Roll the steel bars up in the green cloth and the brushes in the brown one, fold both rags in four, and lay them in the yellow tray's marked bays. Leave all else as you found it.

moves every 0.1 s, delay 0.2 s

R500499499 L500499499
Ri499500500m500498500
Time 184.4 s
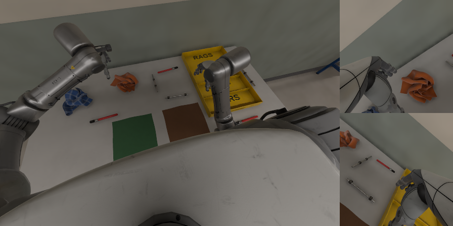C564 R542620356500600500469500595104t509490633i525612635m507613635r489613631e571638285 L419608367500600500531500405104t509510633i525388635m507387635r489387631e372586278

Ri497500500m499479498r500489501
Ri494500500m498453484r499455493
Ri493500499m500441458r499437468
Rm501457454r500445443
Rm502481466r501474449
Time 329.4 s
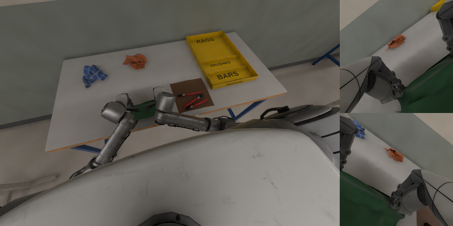C564 R481652346492599515476484596000t517543635i527554636m506553635r489547560e572636292 L439652336500599517524517404000t517459635i526448635m506449634r489453560e409638227

R506495485507500501500t506543476e510502488 L502495483507500503500t506457476
R506496485507500502500t506543476e511502487 L502496483508500503500t506457476
R506497485508500502500t506543476e511501487 L502498483508500502500t506457476
R506499485508500501500t506543476e512501486 L502500484507500502500t506457476
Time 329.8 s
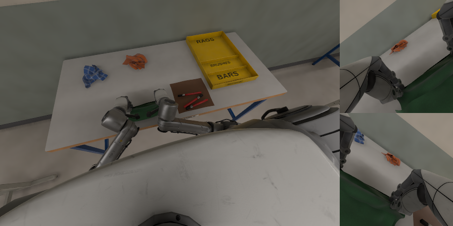C564 R483650341490596525476474594000t517543635i527553636m506553635r489547560e576637287 L440650330497596526524526406000t517459635i527448635m506450634r489453560e410639218

R506502484508500501500t506543476e512501486 L502502483507500503500t506457476
R506503484507500502500t506543476 L502503483508500503500t506457476
R507504484507500502500t506543476 L502504484508500502500t506457476
R506505485507500502500t506543476 L502505484507500502500t506457476
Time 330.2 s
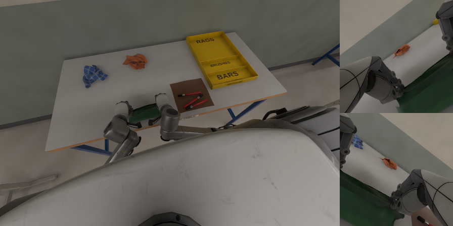C564 R484650335488593535477463590000t517543635i527553636m506553635r489547560e580637281 L441650324494593536523537410000t517459635i527448635m506450634r489453560e413639206

R506508486507500501500t506543476 L501507485507500502500t506457476e504495473
R506509487507500501500t506543476 L501509486507500502500t506457476e504495474
R506509488506500501500t506543476 L501509487506500502500t506457476m498517489e506495476
R505508490505500501500t506543476 L501508487505500502500t506457476e506495479
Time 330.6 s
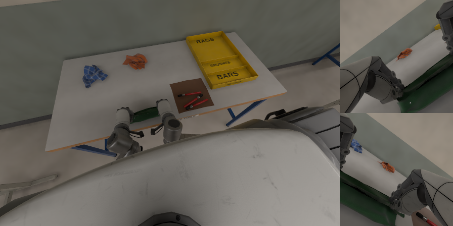C564 R486652329485589544478454586000t517543635i527553636m506553635r489547560e584637275 L442652319492589546522546414000t517458635i527447635m506450634r489453560e415637195

R504506492504500501500t506543476 L501506490504500502500t506457476
R504504494503500500500t506543476 L500505493503500501500t506457476
Rt506543476 Lt506457476
Rt506543475 Lt506457476
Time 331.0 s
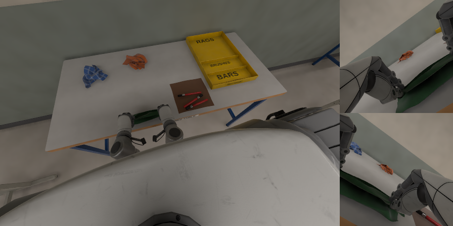C564 R486655326483585550479448583000t517543635i527553635m506553635r489547560e587637273 L443655315491585551521552417000t517458635i527447635m506450634r489453560e418636189

Rt506543475 Lt506457476
Rt506543476 Lt506457476
Rt506543476 Lt506457476
Rt506543476 L499500499500500501500t506457476
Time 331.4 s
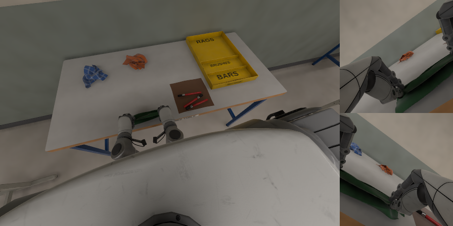C564 R487655325484585550479447582000t517543635i527553635m506553635r489547560e587637272 L444655315491585552521553418000t517458635i527447635m506450634r489453560e418636188

R502500500t506543475 L499500498t506457476
R502501498t506543475 L499500497t506457476
R502502496501500500500t506543476 L499501496t506457476
R503503495t506543476 L500503494501500501500t506457476
R503504494501500500500t506543476 L501504493t506457476
R503504493t506543475 L501504493t506457476
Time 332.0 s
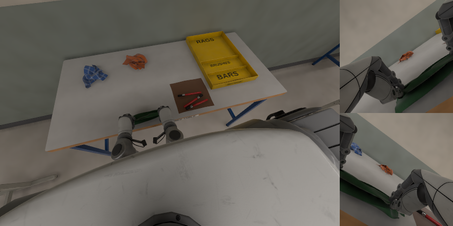C564 R487656325483584551479447582000t517543635i527553635m506553635r489547560e587637271 L444656314491585552521553418000t517458635i527448635m506450634r489453560e419635187

R503504493501500500500t506543475 L501504493501500500500t506457476
R502504493t506543475 L501504493t506457476
R502505493t506543476 L501504493t506457476
R503505494t506543476e502499499 L501505493t506457476
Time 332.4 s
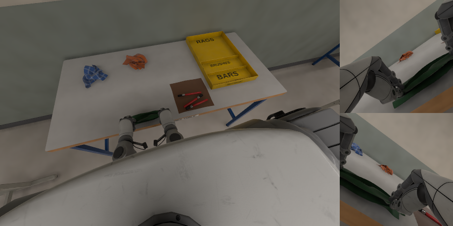C564 R487658322483584552479446581000t517543635i527553635m506552635r489547560e588637269 L445658311491584553521554419000t517458635i526448635m506450634r489453560e420634184

R503505494t506543475e503499500 L501505493t506457476
R503504495t506543475 L501504495500500501500t506457476
R502503497t506543475 L500502497t506457476
Rt506543476 L500501498t506457476
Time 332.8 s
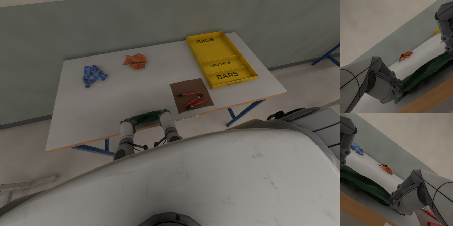C564 R488659320483584552479445581000t517543635i527553635m506553635r489547560e589637269 L445660309490584554521554419000t517458635i526448635m506450634r489453560e421634181

R501501499t506543476 Lt506457476
Rt506543475 Lt506457476
Rt506543475 Lt506457476
Rt506543475 Lt506457476
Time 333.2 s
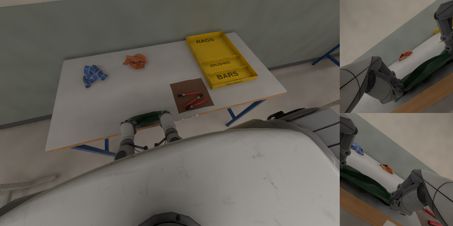C564 R488660319483584552479445581000t517543635i527553635m506553635r489547560e589637269 L445660309490584554521555419000t517458635i526448635m506450634r489453560e421634181

Rt506543476 Lt506457476
Rt506543476 Lt506457476
Rt506543475 Lt506457476
Rt506543475 Lt506457476
Rt506543475 Lt506457476
Rt506543476 Lt506457476
Rt506543476 Lt506457476
Rt506543475 Lt506457476
Rt506543475 Lt506457476
R501499501t506543475 L499499500t506457476
R501497502t506543476 L499497501499500500500t506457476
R500495503498500499500t506543476 L499494503t506457476
R499492505497500499500t506543476 L499491505498500500500t506457476
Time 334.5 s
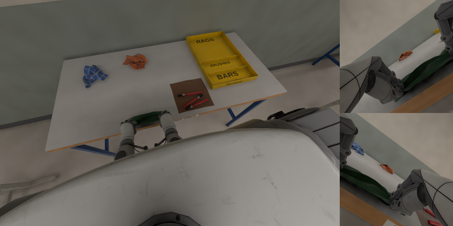C564 R488660319483584552479445581000t517543635i527553635m506552635r489547560e589637269 L445660309490584553521554419000t517458635i526448635m506450634r489453560e421634182

R498490507496500499500t506543475 L498489507496500499500t506457476
R498489508496501499500t506543475 L498488509495500499500t506457476
R497488509495501498500t506543476 L498489510495500499500t506457476
R497488510494500498500t506543476 L498489510494500499500t506457476
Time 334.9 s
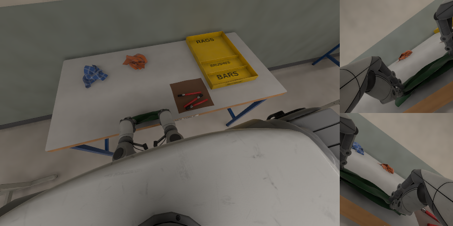C564 R487657322484586548479450584000t517543635i526553635m506553635r489547560e586638270 L445656311491586550521551416000t517458635i526448635m506450634r489453560e419635187

R498489511493500498500t506543476 L498489510493500498500t506457476
R498490512493500498500t506543476e490501513 L498490511492500498500t506457476
R497491512492500498500t506543476e488501515 L497491512492500498500t506457476
R497492512492500498500t506543476e487501514 L497491512492499499500t506457476
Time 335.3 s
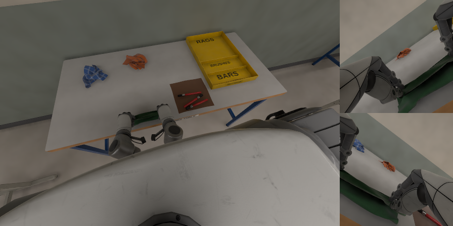C564 R486652326487591540478458588000t517543635i526553635m506553635r489547560e582638274 L444653315494591542522542412000t517458634i526448635m506450634r489453560e417638196

R497493512492500498500t506542476e487501513 L497493512492499499500t506457476
R498494512493500498500t506542476e488500513 L498494512492500498500t506457476
R498494510494500499500t506542476e489500512 L498494510493501498500t506457476
R498496507495500499500t506542476e491500510 L498495508495500499500t506457476
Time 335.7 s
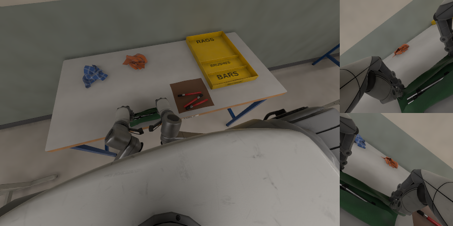C564 R485650331489595529477470592000t517543635i527553635m506553635r489547560e577639279 L443650320496595531524531408000t517458634i526448635m506450634r489453560e415639208

R499497504497500499500t506542476 L499497504497500500500t506458476
R500498501t506542476 L500498501498500500500t506458476
Rt506542476 Lt506458476
Rt506542476 Lt506458476
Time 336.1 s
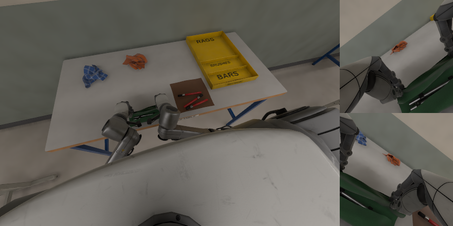C564 R484649333491597523476476594000t517543635i527553635m506553635r489547560e575639282 L442649323497597525524525406000t517458634i526448635m506450634r489453560e414640214

Rt506542476 Lt506458476
R500499499t506542476 Lt506458476
R501498498t506542476 L500498498t506458476
R501497497t506542476 L500497497t506458476
R501496496t506542476 L501496496t506458476
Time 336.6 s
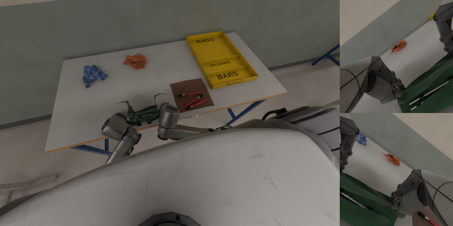C564 R484648333491597523476476594000t517543635i527553635m506553635r489547560e574639282 L442648323498597524524524406000t517458634i526448635m506450634r489453560e414640214

R501495496t506542476 L501496496t506458476
R502495495t506542476 L501495495t506458476
R502496495t506542476 L501495495t506458476
R502495495t506542476 L502495495t506458476
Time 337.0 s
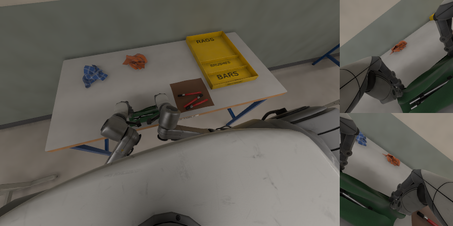C564 R484647332490597523476476594000t517543635i527553635m506553635r489547560e574639281 L442647322498597524524524406000t517458634i526448635m506450634r489453560e414640214

R501495496t506542476 L502495496t506458476
R501495496t506542476 L501495496t506458476
R501495496t506542476 L501495496t506458476
R501496496t506542476 L501496496t506458476
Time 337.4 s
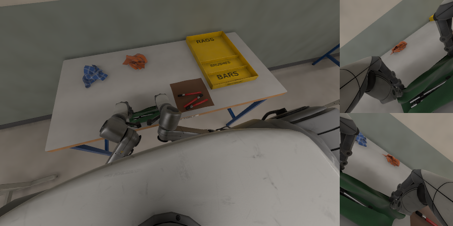C564 R485645331491597523476476594000t517543635i527553635m506553635r489547560e574639281 L443645320498597524524524406000t517458634i526448635m506450634r489453560e415640213

R501497497t506542476 Lt506458476
Rt506542476 Lt506458476
Rt506542476 L500499499t506458476
Rt506542476 Lt506458476
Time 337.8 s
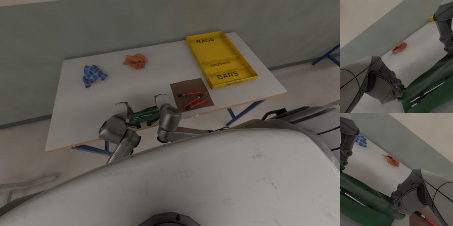C564 R485644330491597523476476594000t517543635i527553635m506553635r489547560e573639280 L443644319498597524524524406000t517458634i526448635m506450634r489453560e415640213

Rt506542476 Lt506458476
Rt506542476 Lt506458476
R501499498t506542476 L501499498501500500500t506458476
R502499496502500500500t506542476 L501498496502500501500t506458476
R502498493503500501500t506542476 L502498493503500501500t506458476
R503498490504500501500t506542476 L503498490504500501500t506458476
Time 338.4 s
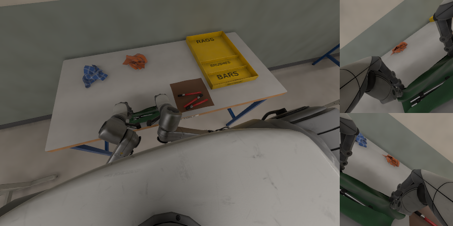C564 R485644329491597524476475594000t517543635i527553636m506553635r489547560e574639280 L443644318497597525524525406000t517458634i526448635m506450634r489453560e415640211

R503498489505500501500t506542476 L503498489505500501500t506458476e498497483
R503498489505500501500t506542476 L503498489505500501500t506457476
R503499489505500501500t506542476 L502499489505500501500t506457476
R503499489505500501500t506542476e509499494 L503500489505500501500t506457476
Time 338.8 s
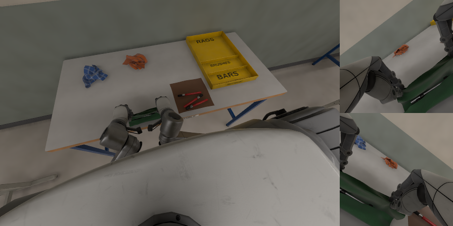C564 R486643325489595530477468592000t517543635i527553635m506553635r489547560e576640276 L444643315496595532523532408000t517458634i526448635m506450634r489453560e415639205

R503500489504500502500t506542476e509498494 L503501488504500502500t506457476
R503501489504500502500t506542476e509499493 L503501488504500502500t506457476
R503502489504500501500t506542476 L503502489505500501500t506457476
R503502489504500501500t506542476 L503502489505500501500t506457476
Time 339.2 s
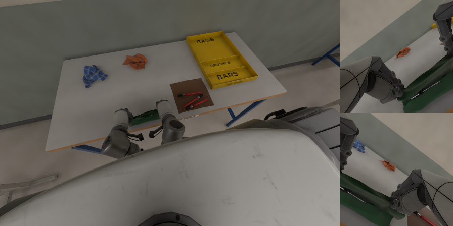C564 R487643321487592536478462590000t517543635i527553635m506553635r489547560e580639273 L445643311494592538523538410000t517458634i526448635m506450634r489453560e416638197

R503502490504500501500t506542476 L503502490504500501500t506457476
R503501492t506542476 L502501492t506457476
R502500495502500500500t506542476 L501501495502500500500t506457476
R501500497t506542476 Lt506457476
